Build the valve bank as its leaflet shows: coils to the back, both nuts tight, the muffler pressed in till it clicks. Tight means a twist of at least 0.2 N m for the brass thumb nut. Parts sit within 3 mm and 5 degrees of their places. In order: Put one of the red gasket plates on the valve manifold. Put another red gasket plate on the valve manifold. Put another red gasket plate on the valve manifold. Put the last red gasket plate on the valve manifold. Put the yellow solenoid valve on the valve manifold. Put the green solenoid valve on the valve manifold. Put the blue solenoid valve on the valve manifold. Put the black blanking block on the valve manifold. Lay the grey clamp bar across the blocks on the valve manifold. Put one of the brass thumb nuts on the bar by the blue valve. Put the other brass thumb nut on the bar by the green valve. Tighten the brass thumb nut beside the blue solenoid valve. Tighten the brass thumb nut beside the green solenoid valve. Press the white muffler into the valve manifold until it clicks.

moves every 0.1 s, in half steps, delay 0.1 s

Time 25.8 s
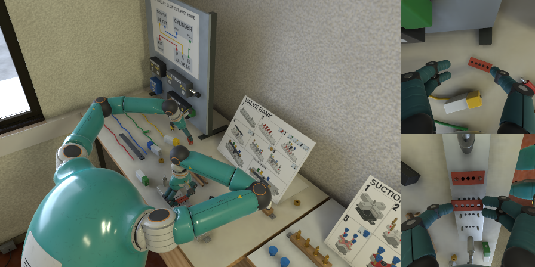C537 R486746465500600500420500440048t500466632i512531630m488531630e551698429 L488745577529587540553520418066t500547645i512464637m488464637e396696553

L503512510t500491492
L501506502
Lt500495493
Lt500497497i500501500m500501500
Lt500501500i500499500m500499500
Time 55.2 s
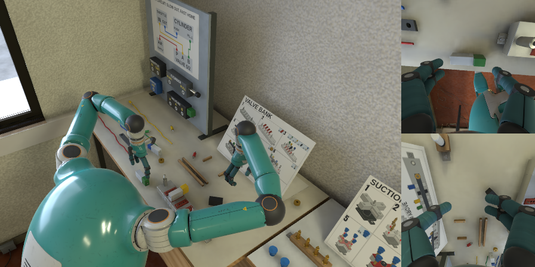C537 R543726477500600500420500441059t500462637i512537638m488538638e556687405 L442740503501600500561500421090t500554645i512447646m488447646e387689553

L501536502e497516504
L501536502e498512501
L500532500e497516504
L500524500e499514503
L500516500
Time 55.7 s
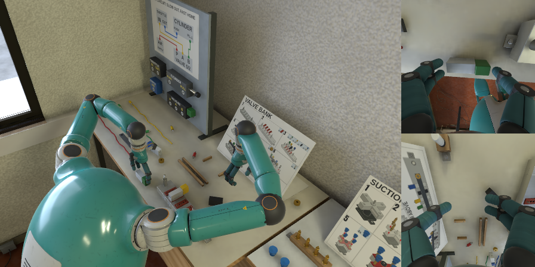C537 R543727477500600500420500440059t500462637i512537638m488538638e556687406 L442749503500600500561500421090t500554645i512447646m488447646e387694554

L500506500
L499504498
hold
hold
L500500500500498500500t500496500i500505500m500505500
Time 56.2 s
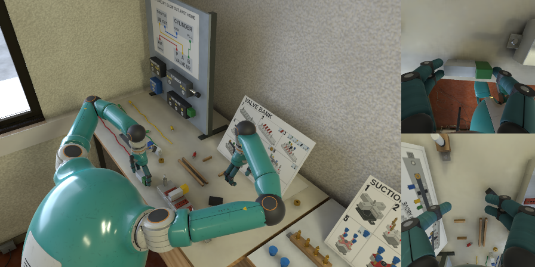C537 R543726477500600500420500440059t500462637i512537638m488538638e555687405 L443750503501600500561500421090t500554645i512447646m488447646e387694554

Lt500495500i500506500
Lm500505500
Lt500497500i500506500m500505500
Lt500503500i500501500m500505500
Lt500498500i500503500m500503500
Lt500490500i500507500m500506500
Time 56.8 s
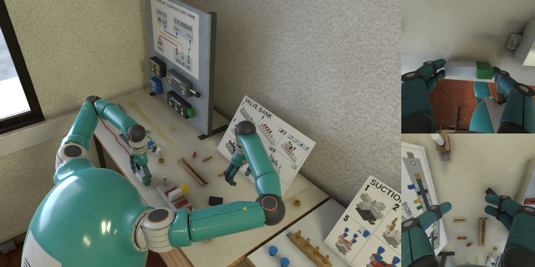C537 R543727477500600500420500441059t500462637i512537638m488538638e555687405 L442750503501600500562500421082t500552645i512452646m488453646e387694554

Lt500482500i500513500m500511500
Lt500483500i500513500m500512500
L500496500t500481499i500516499m500515499
L500480500
L503456501
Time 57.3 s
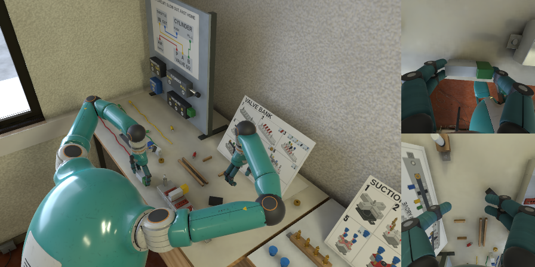C537 R543727477500600500420500441059t500462637i512537638m488538638e555687405 L442749503500600500562500421078t500550646i512454646m488454646e387693553

L506426499
L511404495500498500500
L526412485500480500500
L541434475500460500500e555450484
L548460472501444502500
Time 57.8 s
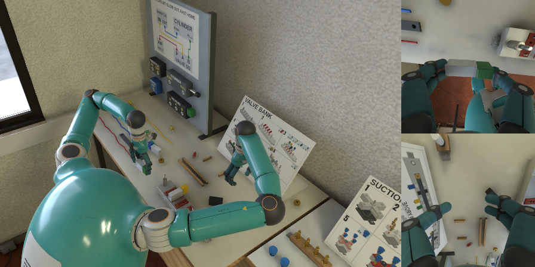C537 R543726477500600500420500440059t500462637i512537638m488538638e555687405 L446729501501600500569500428078t500550646i512454646m488454646e394681551

L550476471500436500500
L549488473500432500500
L548496474500430500500
L545500473502430499500
L545500473501430497500
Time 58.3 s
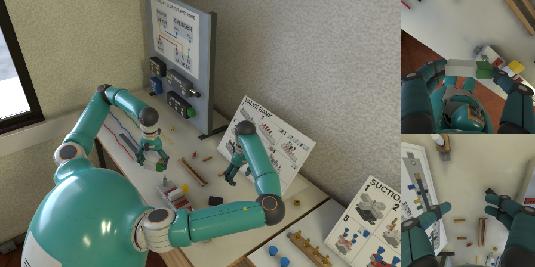C537 R543726477500600500420500441059t500462637i512537638m488538638e555687406 L460725493500600500598500481078t500550646i512454646m488454646e409675546

L545500473501432497500e542478477
L545504473500432500500e541476475
L550512471499432498500
L550524471501436497500
L543540474502454499500
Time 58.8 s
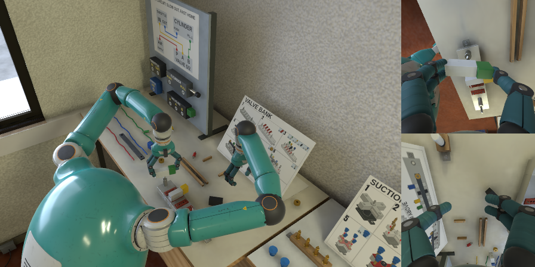C537 R543727477500600500420500441059t500462637i512537638m488538638e555687405 L472727486500600500590500543078t500550646i512454646m488454646e422670539

L530554480500476500500
L517550489499490498500
L505536497
L500518500
hold
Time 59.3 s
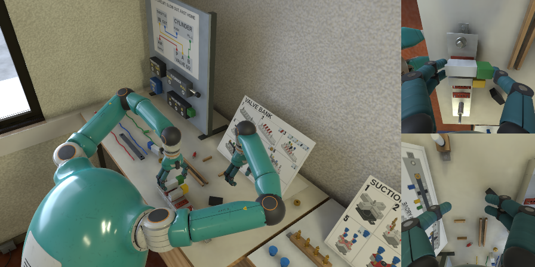C537 R543727477500600500420500440059t500462637i512537638m488538638e555687405 L478738482500600500581499558078t500550646i512454646m488454646e428675537

hold
hold
L497500499499500498500
L496502500496500497500
L497506499
L500508500
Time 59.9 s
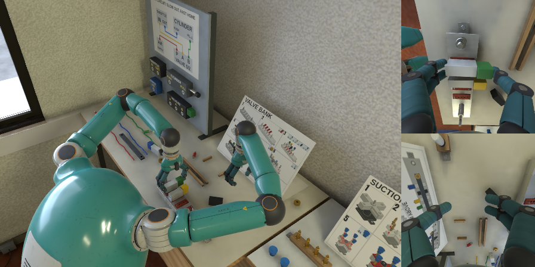C537 R543726477500600500420500440059t500462637i512537638m488538638e555687405 L478738482502600499581499558078t500550646i512454646m488454646e427676538

L500508500
L500508500
L499508498
L500508500
L500508500
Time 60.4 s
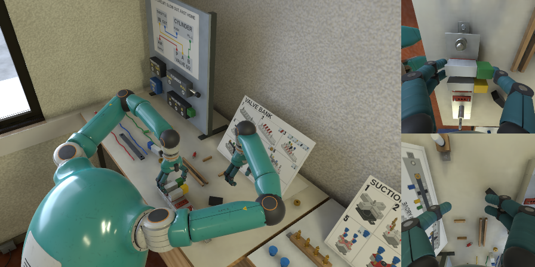C537 R543726477500600500420500441059t500462637i512537638m488538638e555687405 L478741482502600499581499558078t500550646i512454646m488454646e427677539

L500506500
hold
L498504501
L502500499
hold
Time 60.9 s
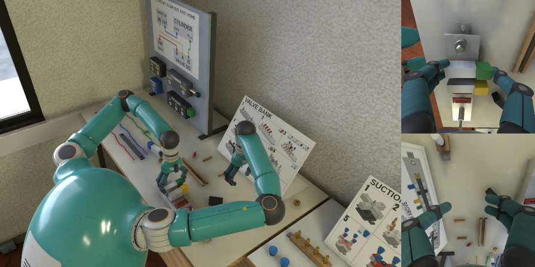C537 R543726477500600500420500440059t500462637i512537638m488538638e555687405 L478742482502600499582499557075t500549646i512459646m488453646e427677539

hold
hold
hold
hold
L500500500500500500500
hold
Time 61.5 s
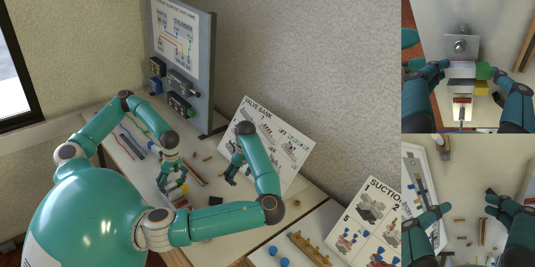C537 R543726477500600500420500440059t500462637i512537638m488538638e555687405 L478741483502600499583499556075t500548646i512459646m488453646e427677539

hold
Li500506500m500516500
hold
L500500500500500500500
hold
hold
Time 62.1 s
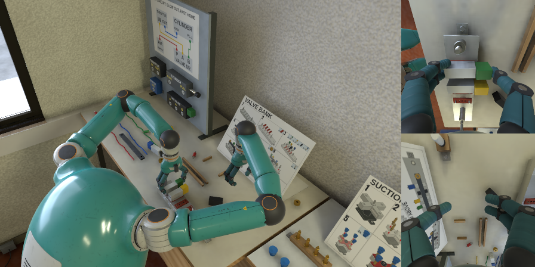C537 R543727477500600500420500440059t500462637i512537638m488538638e555687405 L478741483502600499583499555074t500548646i512461646m488453647e427678539

hold
L501500497500496500500t500490500i500504500m500510500
L502502495500492500500t500498500i500501500m500502500
Lt500501500i500499500m500499500
L502498495t500502500i500497501m500497500
L503482496t500503500i500495501m500496500
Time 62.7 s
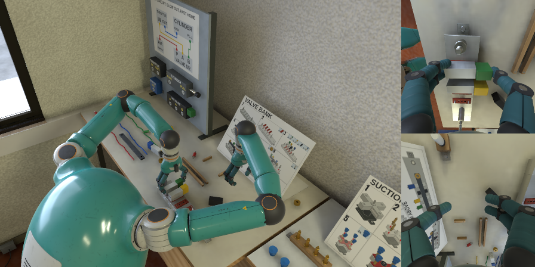C537 R543726477500600500420500440059t500462637i512537638m488538638e555687405 L477741483501600499582499558076t500550645i512461646m488451647e427677539

L500462500t500505500i500489501m500494500
L491448522500504500500i500487500m500497500
L481448547500514500500
L471466577500532500500
L461486597500550500500t500499500
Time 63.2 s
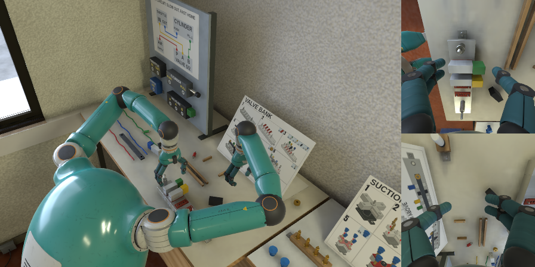C537 R543726477500600500420500441059t500462637i512537638m488538638e555687405 L475731489502600499586499551090t500555646i512448647m488447647e417674543

L457502602501560502500
L458508599503564501500
L460512596503566501500
L461512593501568502500e426518517
L462510595501568502500t500501500
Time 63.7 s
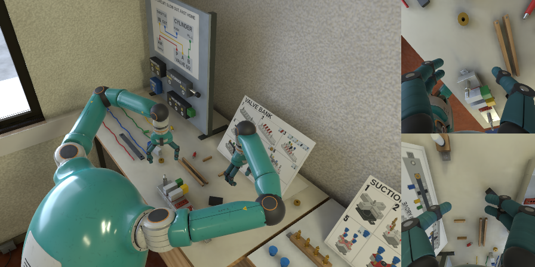C537 R543726477500600500420500440059t500462637i512537638m488538638e555687405 L464732516501600499600499496089t500554645i512447647m488447647e395681551

L462510595501566502500
L459512598501564502500
L460512600500560500500
L463512588500548500500
L470512571501534502500
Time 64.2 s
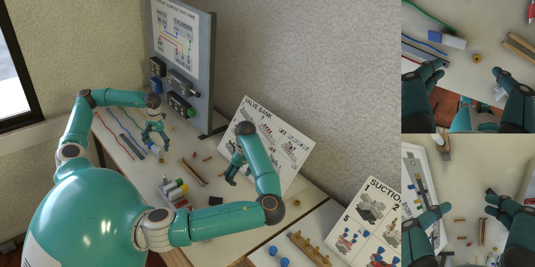C537 R543727477500600500420500440059t500462637i512537638m488538638e555687405 L453735543500600499582499442090t500555646i512447647m488447647e378686552

L481512547503518501500
L490514525502506499500
L495510509500502500500
hold
hold
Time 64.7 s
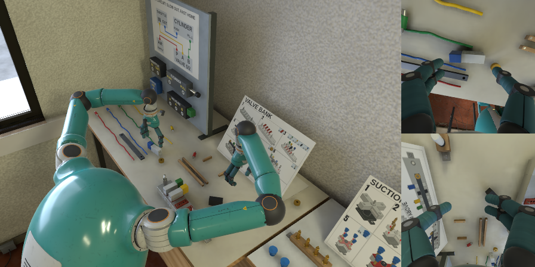C537 R543726477500600500420500441059t500462637i512537638m488538638e555686405 L449738552500600500574500433090t500555646i512447647m488447647e375687552

hold
hold
L502510504
L504522504
L505532506500502500500
L505538506e501506502
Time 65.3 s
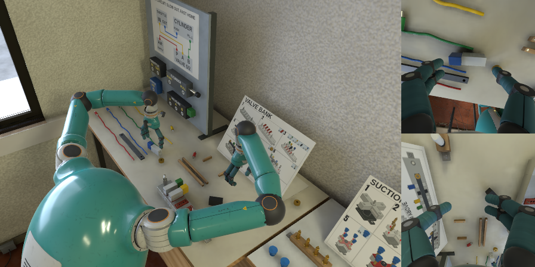C537 R543726477500600500420500440059t500462637i512537638m488538638e555686405 L450742552500600500574500432090t500555646i512447647m488447647e376689552

L503538505e498506501
L501530502
L500524500
L500516500502500499500
hold
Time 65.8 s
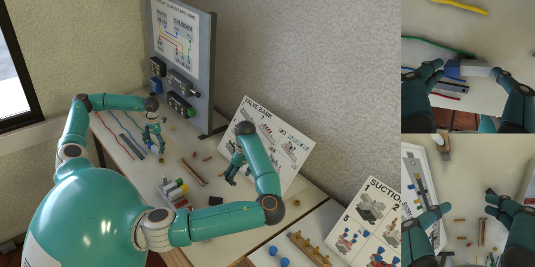C537 R543726477500600500420500440059t500462637i512537638m488538638e555687405 L451749553500600500573500432090t500555646i512447647m488447647e376691553

hold
L500500500
hold
Lt500495500i500503500m500504500
Li500504500
Lt500495500m500505500
Li500504500m500505500
Lt500498500i500504500
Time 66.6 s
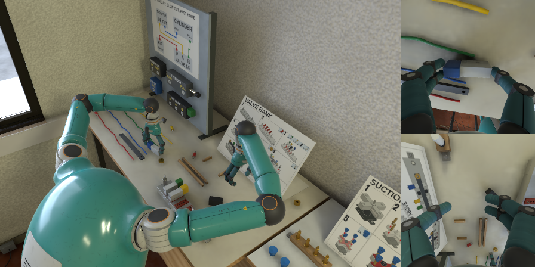C537 R543726477500600500420500441059t500462637i512537638m488538638e555687405 L450750553500600501573500432082t500550646i512451647m488451647e376691553

Lt500503500m500499500
Lt500498500i500501500m500502500
Lt500491500i500506500m500507500
Lt500483500i500511500m500513500
Lt500483499i500513499m500514499
L500496500t500482499i500515499m500515499
L500480500m500515499
L500456500
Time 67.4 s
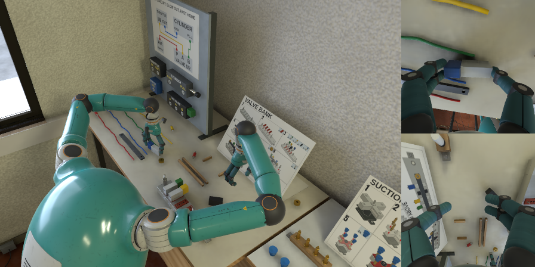C537 R543727477500600500420500441059t500462637i512537638m488538638e555687405 L450749553500600500573500432078t500549646i512454647m488453647e376690552

L503424496
L507402488500502500500
L521408461500514500500
L533428432500526500500
L542458410500540500500
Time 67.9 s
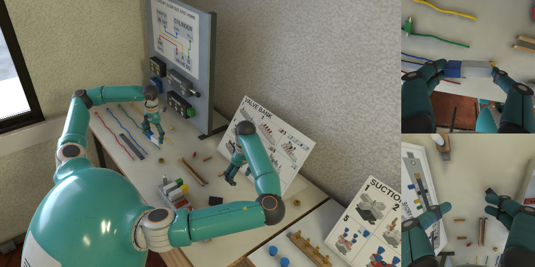C537 R543726477500600500420500440059t500462637i512537638m488538638e555687405 L453728547501600501568500427078t500549646i512454647m488453647e381683552

L549480396500550500500e568488498
L553494391498558501500e578490495
L553498391498564501500e587496491
L553498391500566500500e589494485
L550502393500568500500
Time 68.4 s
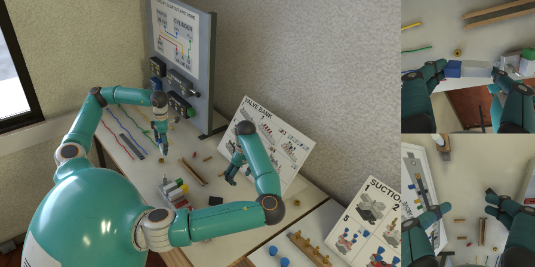C537 R543727477500600500420500441059t500462637i512537638m488538638e555687405 L467724519500600501523501403078t500549646i512454647m488453647e403681550

L551498392499570498500
L551500395497568499500
L551498395498566501500
L551500392500566500500
L552500389499564498500
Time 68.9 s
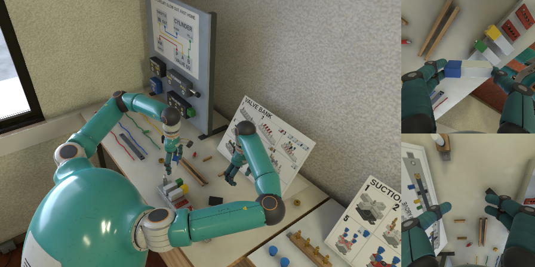C537 R543727477500600500420500440059t500462637i512537638m488538638e555687405 L480724490500600500460501408078t500549646i512454647m488453647e430681538

L551502392499560498500e586494431
L551510395499552498500
L547522401500544500500
L534542425500530500500
L523556455499516498500
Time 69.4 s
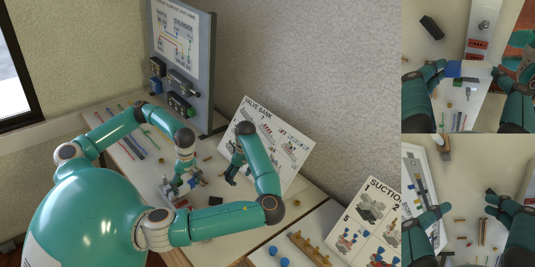C537 R543726477500600500420500441059t500462637i512537638m488538638e555687405 L494728461500600501421501439078t500549646i512454647m488453647e450683519

L510550479
L502536495
L500518500
L500506500
hold
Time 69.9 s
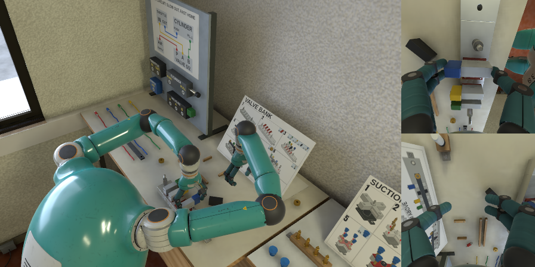C537 R543726477500600500420500440059t500462637i512537638m488538638e555687405 L496738457501600500419501442078t500549646i512454647m488453647e452688518

hold
hold
L501502502503500501500
L501504502506500504500
L500506500
L500508500
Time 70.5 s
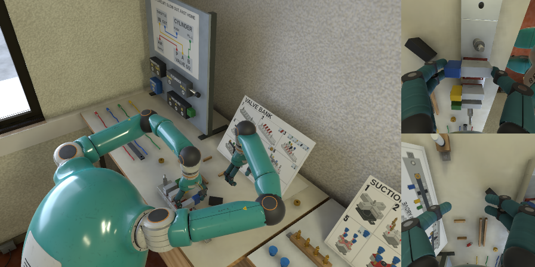C537 R543727477500600500420500441059t500462637i512537638m488538638e555687405 L496739457499600503419501442078t500549646i512454647m488453647e453687517

L500508500
L500508500
L500508500
L500508500
L500508500
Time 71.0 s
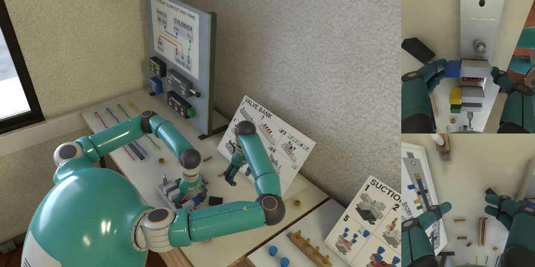C537 R543726477500600500420500441059t500462637i512537638m488538638e555687405 L496741457500600503419501442078t500549646i512454647m488454647e453689517

L500508500
hold
L500498500
hold
L500500500
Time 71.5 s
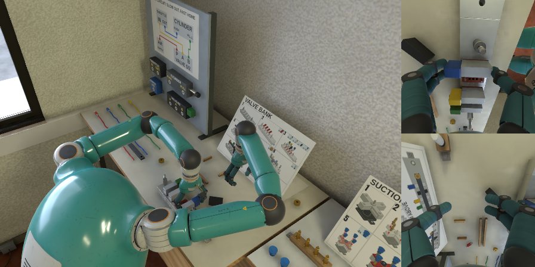C537 R543727477500600500420500441059t500462637i512537638m488538638e555687405 L496741457499600502419501442078t500549646i512454647m488453647e453689517

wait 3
Rt500497503i500503503m500502503 Lt500489500i500508500m500509500
Lt500498500i500501500m500501500
Ri500502502 Lt500501500i500499500m500499500
Rt500500501 L500498500t500502500i500498500m500498500
L500482500t500503500i500497500m500497500
R497502499500502500500 L497460504t500505500i500495500m500495500
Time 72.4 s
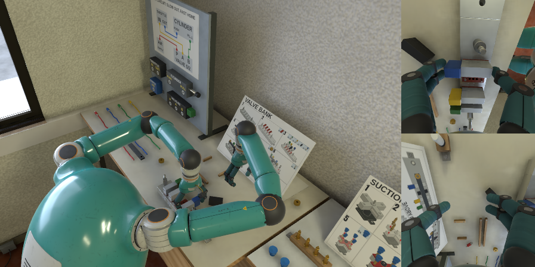C537 R543727477500600500420500440064t500459640i512540641m488540641e555687405 L496741457499600503419501442083t500551646i512452647m488451647e453688517

R487508495500512500500 L485446523500492500500t500504500
R472516494500526500500 L467444545500480500500t500502500
R458526492500544500500 L449458572499460498500
R450532489500558500500 L436478587499444498500t500499500
R446534486500566500500 L433494591500436500500
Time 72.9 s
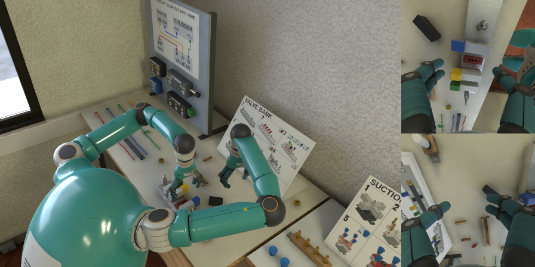C537 R536731475500600500407500462064t500459640i512540641m488540641e556688404 L487728469500600502433502426091t500555646i512447647m488447647e441682530

R446534486500568500500 L436498587500434500500
R449534487500562500500 L440500581500432500500
R452534488498550501500 L442500578500432500500e413490550
R464530491498530501500 L445500574500432500500
R479524495 L449500572500432500500
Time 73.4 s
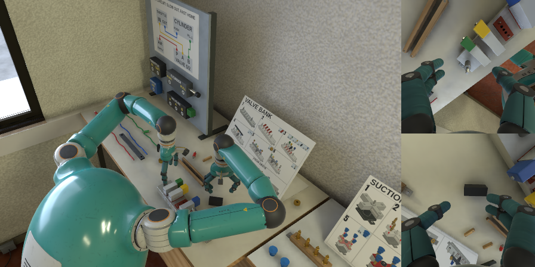C537 R522740472501600500401501514064t500459640i512540641m488540641e556690405 L471728492500600501490501401090t500554646i512447647m488447647e417681545

R492516497 L451502569500434500500
L451500567500434500500
R500500500 L450500570501432502500
L450500570501432502500e413490509
L452500566502432499500
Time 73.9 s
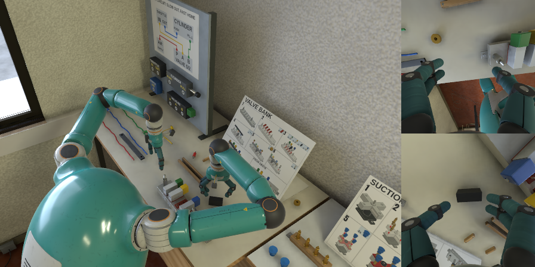C537 R521743471500600500401500516064t500459640i512540641m488540641e556690406 L457728511500600501551501414090t500554646i512447647m488447647e393680551

L451498567502432499500
L451500567500434500500
L450500570500432500500
L450500570500432500500
L447500573500432500500
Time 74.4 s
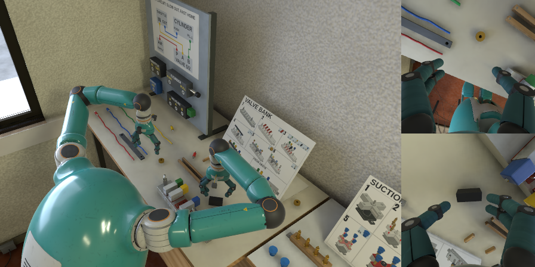C537 R521743471500600500401500516064t500459640i512540641m488540641e556690406 L444728529500600501592500462090t500554646i512447647m488447647e370680550

L446502576501434502500
L444502577501434502500
L442500580500432500500
L438500587502432499500
L436508587503438501500
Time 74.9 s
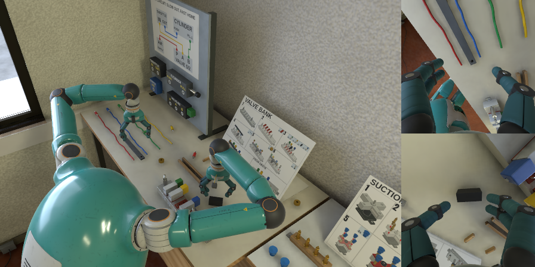C537 R521743471500600500401500516064t500459640i512540641m488540641e556690406 L428728550500600499597500524090t500554646i512447647m488447647e353680544

L436520587501442502500
L451538567500460500500
L467552545501478502500
L484548521
L495536507502498499500
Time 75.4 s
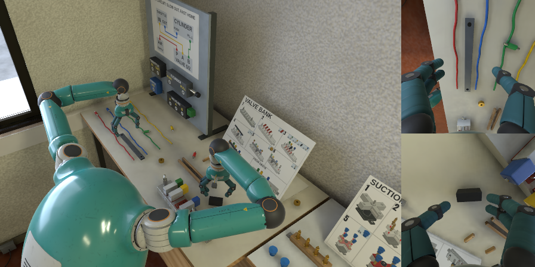C537 R521743471500600500401500516064t500459640i512540641m488540641e556690406 L415737568500600499581501559090t500554646i512447647m488447647e346682541

L498520501
hold
hold
R497514499
R497530499500498500500
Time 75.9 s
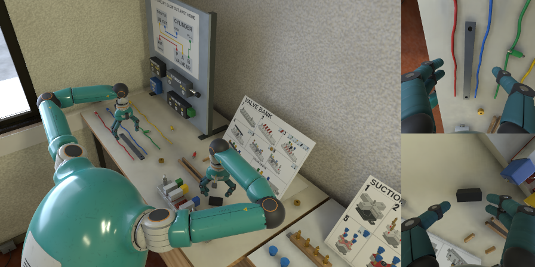C537 R521743471500600500401500516064t500459640i512540641m488540641e556691406 L415741569500600500581500559090t500554646i512447647m488447647e346682541

R497540499
R499540498
R499534498
R500524500
R500512500
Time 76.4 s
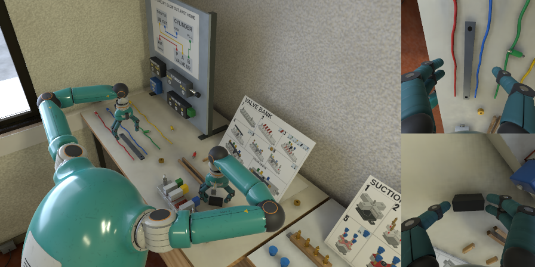C537 R520752471500600500401500516064t500459640i512540641m488540641e557695406 L415741569500600500581500559090t500554646i512447647m488447647e346682541

hold
hold
hold
R500500500500498500500t500504495i500495493m500495493
Rt500505492
Rt500504493i500495493m500496493
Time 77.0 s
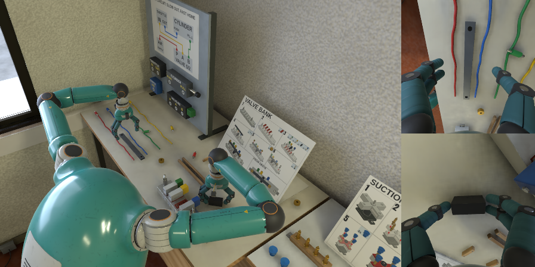C537 R520753471500600500401500515056t500463636i512535636m488535636e557696405 L415741569500600500581500559090t500554646i512447647m488447647e346682541

Rt500502497i500496495m500496495
Rt500498504i500500499m500495496
Rt500499506i500499501m500499501
Rt500506503i500497500m500498501
Rt500512499i500493499m500496501
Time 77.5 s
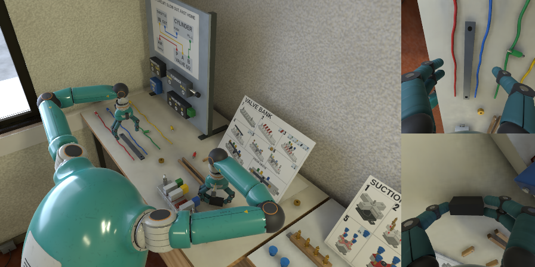C537 R520753471500600500401500515054t500462638i512533633m488533633e557696406 L415741569500600500581500559090t500554646i512447647m488447647e346682541

Rt500511498i500492498m500492498
R501496502t500510497i500491495m500490495
R500480500t500510495e499482498
R498456501i500492496m500492496 Le502494499
R496426500i500494498
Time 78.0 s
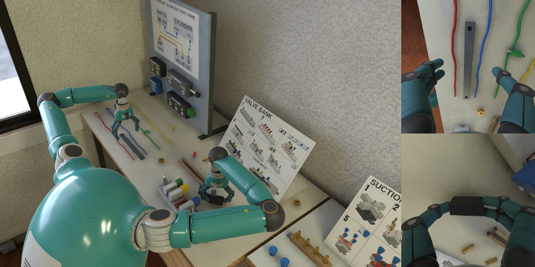C537 R520749471500600500401500515050t500463637i512531631m488531631e556692406 L415741569500600500581500559090t500554646i512447647m488447647e346682541

R487406497501498502500m500494498
R462416492501482502500
R437440489500464500500
R421470485499446498500
R418494483500436500500
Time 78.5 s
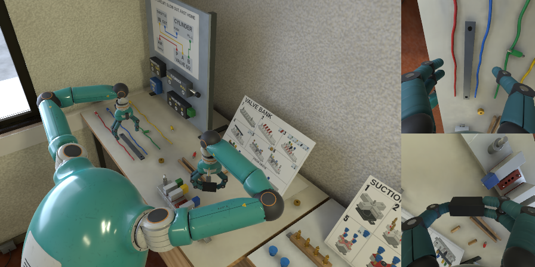C537 R508731469501600500400501490051t500464636i512531631m488531631e554685411 L415741569500600500581500559090t500554646i512447647m488447647e346682540

R418510483500432500500
R420520484500434500500
R427534487498448501500
R438542488498466501500
R465540493498484501500
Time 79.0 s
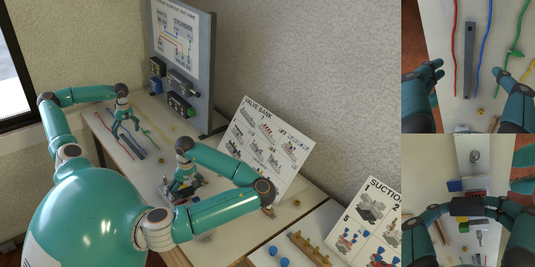C537 R488738464501600500418501442051t500464636i512531631m488531631e551689425 L415741569500600500581500559090t500554646i512447647m488447647e346682540

R487534497
R497520499501500502500
hold
hold
R500500500 Lt500496500i500504500m500504500
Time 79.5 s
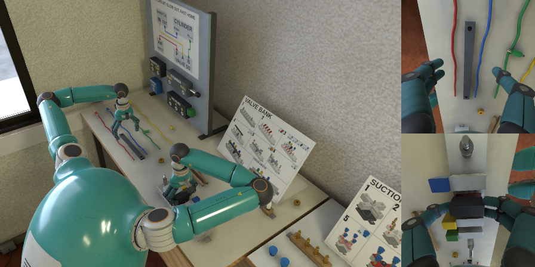C537 R486742464500600500420500440051t500464636i512531631m488531631e551692427 L415741569500600500581500559090t500554646i512447647m488447647e346682540

R496502497505498497500 Lt500488496i500511496m500512496
R496506496509496496500 Li500511496
R496508496507496496500e496494502 Lt500491495i500513489m500513489
R499508498 Lt500494495i500513487m500513487
R500508500 Lt500490490i500512489m500512489
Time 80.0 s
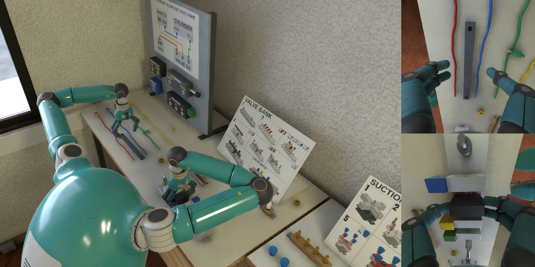C537 R486744463503600505421505439051t500464636i512531631m488531631e551691427 L415741569500600500581500559058t500541640i512465637m488465637e346682540

R500508500 Lt500489489i500510494m500510494
R500510500 Lt500491492i500509498m500509498
R500508500 Li500506499m500506499
R500508500 Lt500497499i500505500m500504500
R500508500 Lt500495500m500502500
